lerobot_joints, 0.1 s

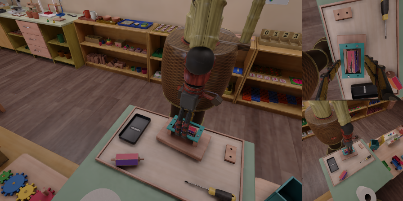R joints -13 -12 82 87 0 22 107, 403 86 809, 1 0 -100, 100 -7 1, 81. Torso joints 267. Camera 853 170 1312, -67 -36 -65, -47 88 0
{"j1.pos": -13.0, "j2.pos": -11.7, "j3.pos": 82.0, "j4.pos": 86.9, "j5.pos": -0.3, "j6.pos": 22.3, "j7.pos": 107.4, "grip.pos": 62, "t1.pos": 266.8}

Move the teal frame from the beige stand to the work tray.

{"j1.pos": -13.0, "j2.pos": -11.9, "j3.pos": 81.7, "j4.pos": 87.1, "j5.pos": -0.2, "j6.pos": 22.7, "j7.pos": 107.2, "grip.pos": 54, "t1.pos": 266.8}
